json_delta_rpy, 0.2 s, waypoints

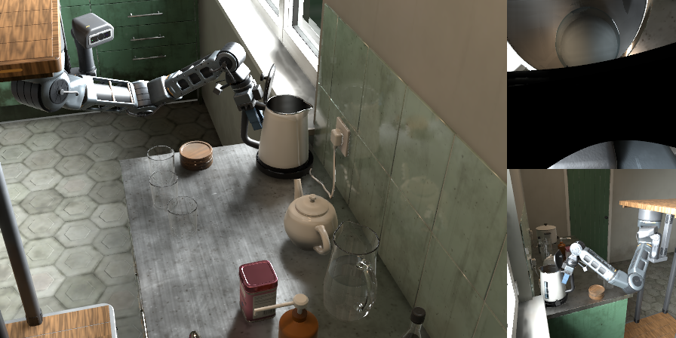R 904 35 138, 34 -17 -93, -44 -90 0, 28. Camera 461 -1525 1114, 22 79 -58, 97 -26 1

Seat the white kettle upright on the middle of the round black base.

{"arm": {"position": {"x": -0.5, "y": 0.1, "z": -0.4}, "rotation": {"roll": -0.2, "pitch": -0.6, "yaw": 0.0}, "grip": 0.49}}
